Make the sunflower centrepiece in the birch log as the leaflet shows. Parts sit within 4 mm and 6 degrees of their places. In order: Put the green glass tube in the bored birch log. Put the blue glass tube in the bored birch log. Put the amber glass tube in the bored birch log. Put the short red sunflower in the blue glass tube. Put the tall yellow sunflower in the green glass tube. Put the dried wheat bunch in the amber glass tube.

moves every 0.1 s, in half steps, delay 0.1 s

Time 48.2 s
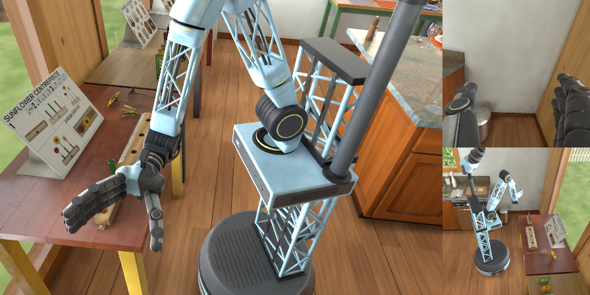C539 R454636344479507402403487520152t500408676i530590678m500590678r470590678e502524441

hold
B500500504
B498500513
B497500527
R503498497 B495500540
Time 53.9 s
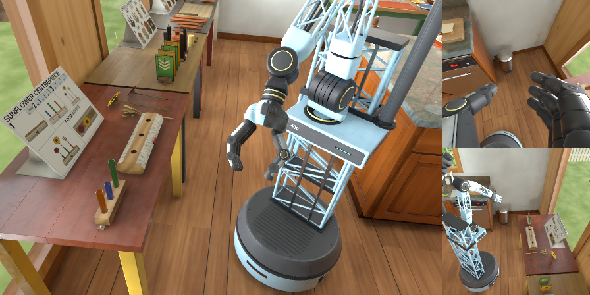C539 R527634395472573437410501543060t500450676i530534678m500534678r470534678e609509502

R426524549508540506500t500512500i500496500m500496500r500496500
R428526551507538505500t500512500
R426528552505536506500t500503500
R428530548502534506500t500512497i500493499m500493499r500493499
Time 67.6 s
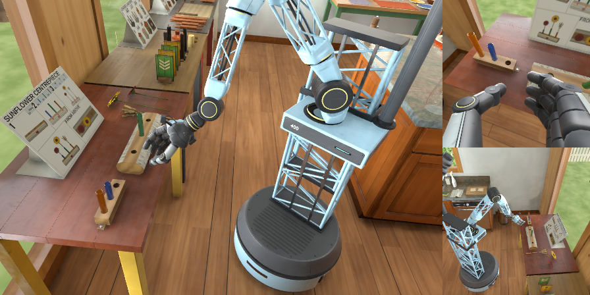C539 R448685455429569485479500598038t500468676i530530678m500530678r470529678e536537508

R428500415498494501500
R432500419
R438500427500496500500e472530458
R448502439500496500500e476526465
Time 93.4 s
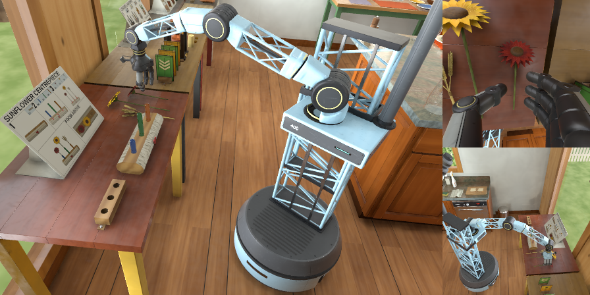C539 R411698616501599512509488599036t500469676i530528678m500528678r470529678e506593555

hold
R496524501t500502500i500496500m500497500r500497500
R491546502500500503500t500505500i500494500m500495500r500495500
R487560506m500495500r500495500
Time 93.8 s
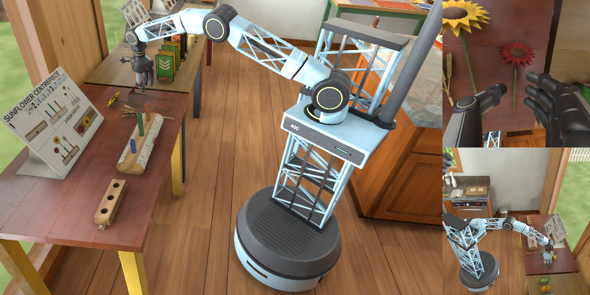C539 R410703616501599512509488599032t500471676i530525679m500526678r470527678e506596556

R485550507t500505500m500496500r500495500
R487542506t500502499i500498499r500498499
R488534505t500508498i500495499m500495499r500495499
R493520504t500499500i500499500m500499500r500499500
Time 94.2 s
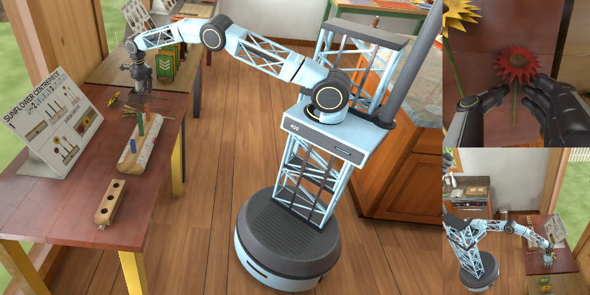C539 R407711617500599512509488599024t500475675i530522678m500522678r470522678e504604557

Rt500504499i500498499m500498499r500498499
Rt500498501i500502500m500501500r500501500
Rt500499501
hold
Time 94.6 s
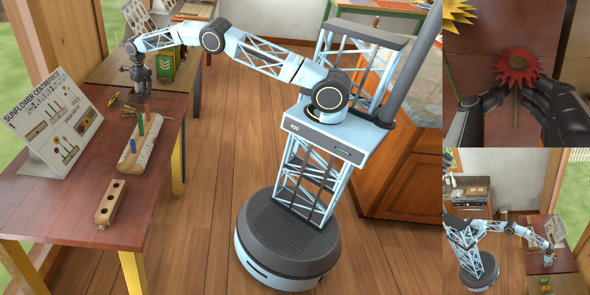C539 R406713618500599512509488599021t500477675i530521678m500521678r470521677e503607558

Rt500502501i500497501m500497501r500498501
Rt500504501m500496501r500497501
Rt500505500i500495500m500495500r500496500
Rt500505500i500494500m500494500r500495500
Rt500506500i500494500m500494500r500495500
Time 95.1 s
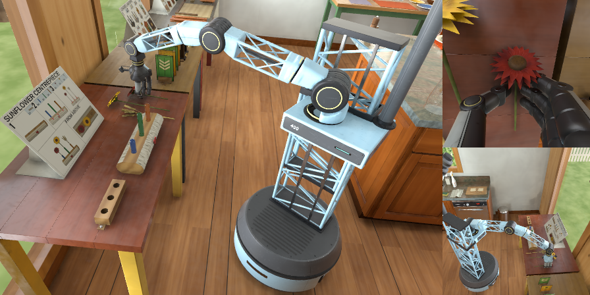C539 R406713618500599512509488599012t500480676i530516678m500516678r470517678e503607558

Rt500505500i500495500m500494500r500495500
Rt500505500i500494500m500494500r500495500
Rt500506500i500494500m500494500r500495500
Rt500501500m500499499r500495500
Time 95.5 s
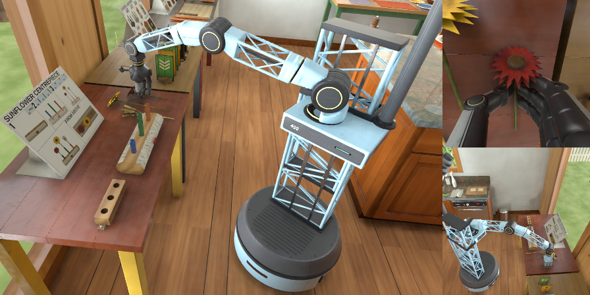C539 R406713618500599512509488599003t500485677i530510679m500511679r470512678e503606558

Rt500506498i500497499m500495498r500497499
Rt500518491i500492496m500489495r500492496
Rt500528484i500486493m500484493r500487493
R502488499t500531482i500485492m500482492r500485493
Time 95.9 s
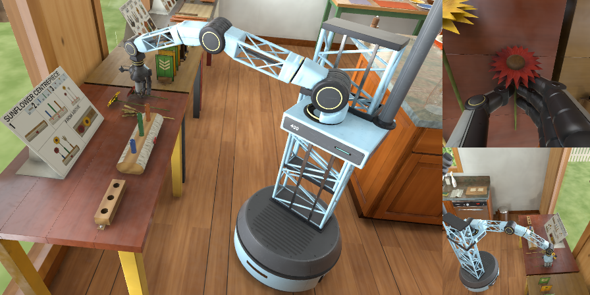C539 R406713618500599512509488599000t500486676i530508678m500510678r470511678e503607558

R500468497r500485493
R504446489501502504500t500529484i500485493
R512430474499506508500
R521426456499510514500
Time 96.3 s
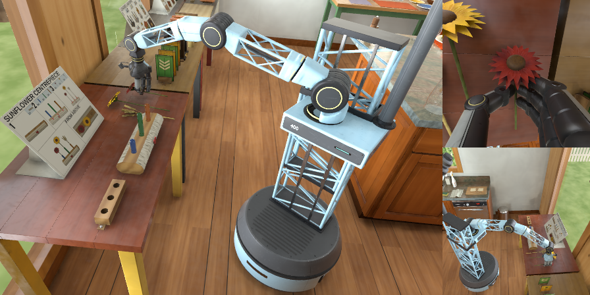C539 R407706616498599512510488599000t500487675i530508678m500510678r470511678e504601557

R526430444499512517500e529374439
R528440437498512520500e527382420
R530440430500512521500e532386408
R533436425499512524500e544386416
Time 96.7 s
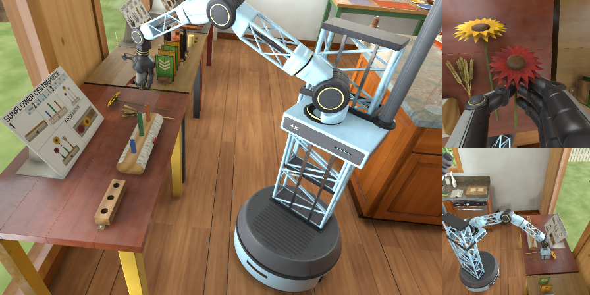C539 R412693605486598512519491598000t500487675i530508678m500510678r470510678e510577545

R534434416499510527500
R534436411500510528500
R532440405500508528500
R530444399502506530500
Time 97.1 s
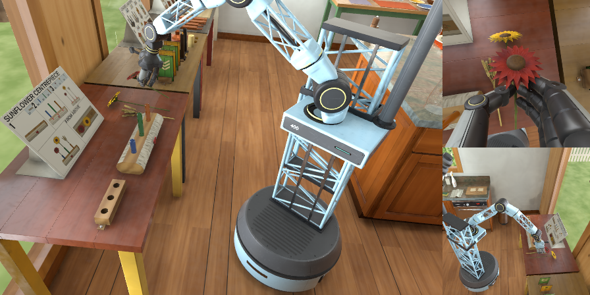C539 R418680588468594513528496596000t500487675i530508678m500510678r470510678e522553531

R527448396503504531500
R527452393503502531500
R525456390504500533500
R525462390506498535500
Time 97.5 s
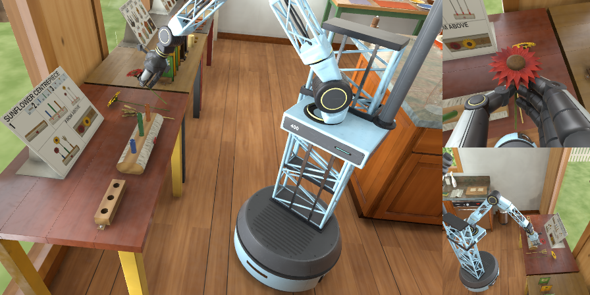C539 R424668564446582517531501595000t500487675i530508678m500510678r470510678e542533521

R523466388508498535500
R521470385508496535500e552470511
R517472381508494535500e534482506
R515472385507494536500e519490494
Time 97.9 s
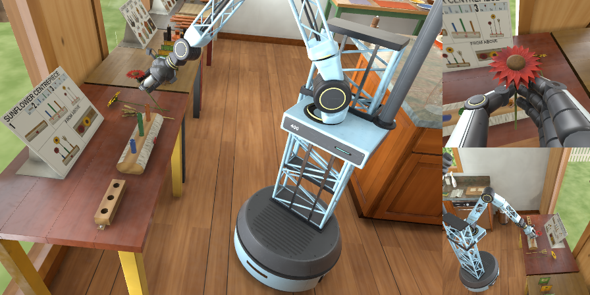C539 R428662544429568520529502596000t500487675i530508678m500510678r470510678e551527522

R515474385508494538500
R515474382510492536500
R514476383510492536500
R514476386508494538500
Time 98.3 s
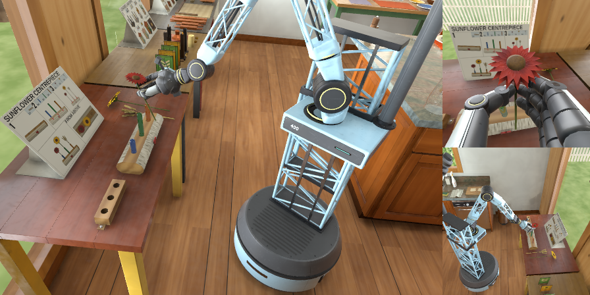C539 R432655518412544520523503597000t500487675i530508678m500510678r470511678e553526517

R512478387508494535500
R512478393507494533500
R511480407507496530500
R508484423506496526500
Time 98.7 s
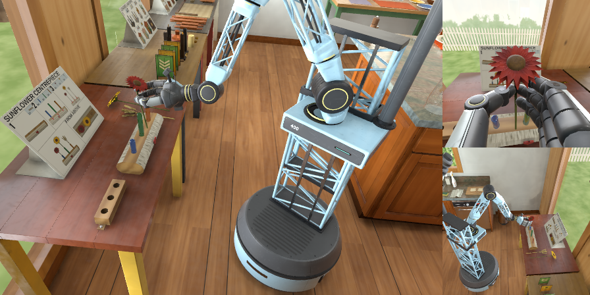C539 R435650499405525518519503598000t500487675i530508678m500510678r470511678e548528510

R503492445506498519500
R501498473
hold
hold
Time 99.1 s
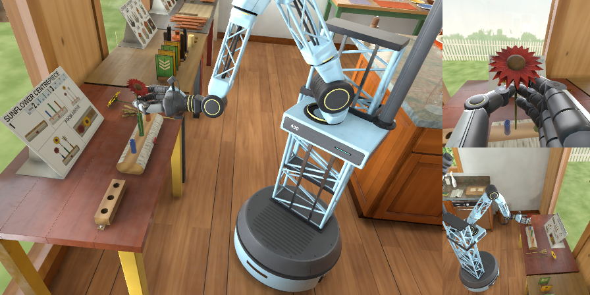C539 R436648490403514518518502598000t500487675i530508678m500510678r470511678e542532504

hold
Ri500486494m500481491r500484493
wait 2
R492504494498498501500
R481510487
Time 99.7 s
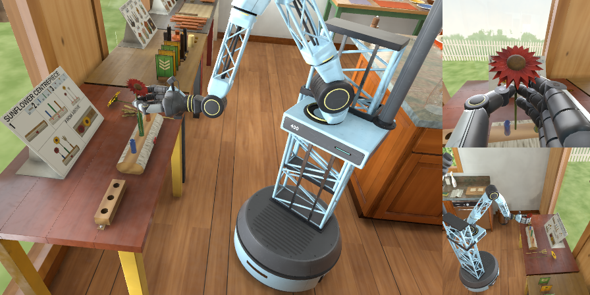C539 R436648490402514517518502598000t500487675i530508678m500510678r470510678e541533504

R473518484498498501500
R470520481498496501500
R475516482497496500500
R479514484
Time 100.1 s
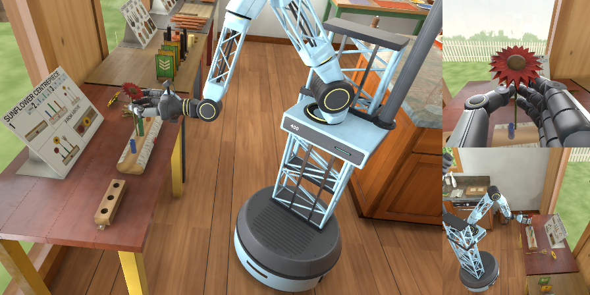C539 R430652486402513515516503599000t500487675i530508678m500510678r470510678e536537504

R485514489
R489516493
R492518499
R493516501
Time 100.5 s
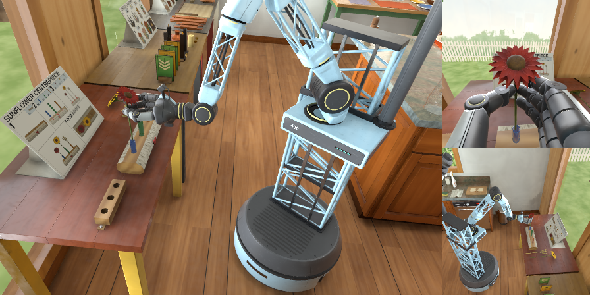C539 R428654484402514515515504599000t500487675i530508678m500510678r470510678e534539503

R493516501
R493516501
R496510501
hold
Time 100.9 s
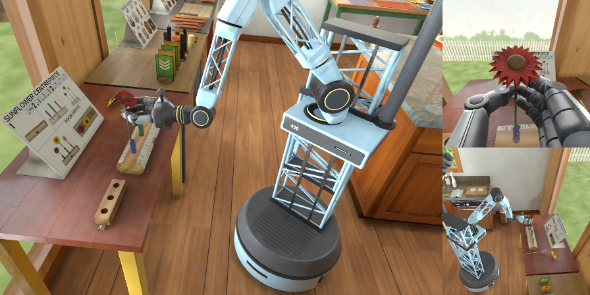C539 R426658484402514515515504599000t500487675i530508678m500510678r470510678e530542503

hold
R500500500
hold
R503510500498498501500
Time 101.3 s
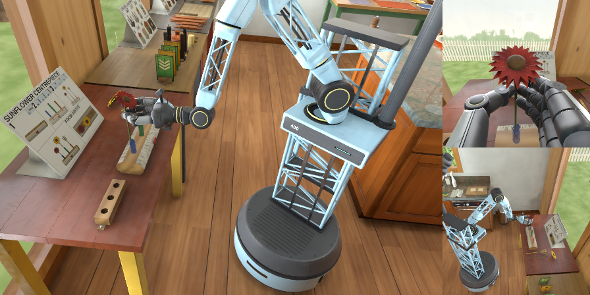C539 R426658484402514515515504599000t500487675i530508678m500510678r470510678e530542503

R506526500498496501500
R507546502500494500500
R506562500501496502500
R507566499501498504500e445560500
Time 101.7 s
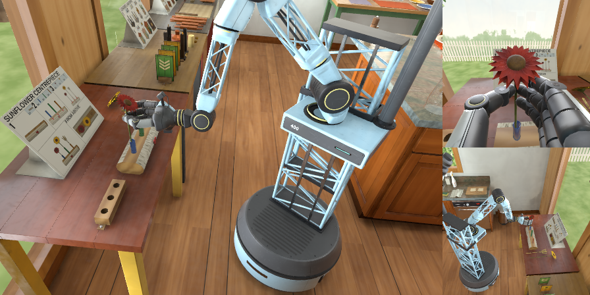C539 R427663484402513512513504599000t500487675i530508678m500510678r470510678e527545503

R506564498501500504500e446560498
R504550499501500504500
R504538499500500503500
R504530499500500503500
